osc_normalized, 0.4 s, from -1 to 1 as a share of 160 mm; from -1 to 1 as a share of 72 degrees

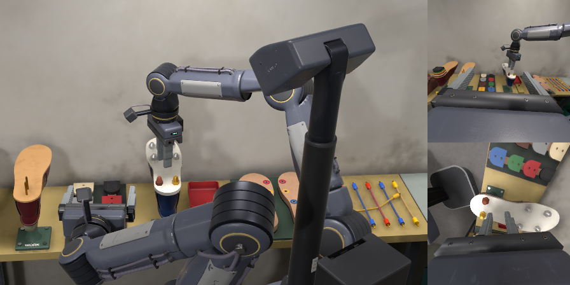R 557 -79 215, 0 0 -100, 99 -16 0, 27. L 321 224 373, 81 -59 -7, -59 -81 2, 110. Base. Camera -707 751 1207, 67 -52 -53, -60 -80 4

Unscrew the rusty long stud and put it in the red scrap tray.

[-0.126, 0.176, -0.026, -0.003, 0.000, -0.241, 0.52, 0.000, 0.002, 0.000, 0.000, 0.000, 0.000, -1.00, 0.000, 0.000, 0.000]
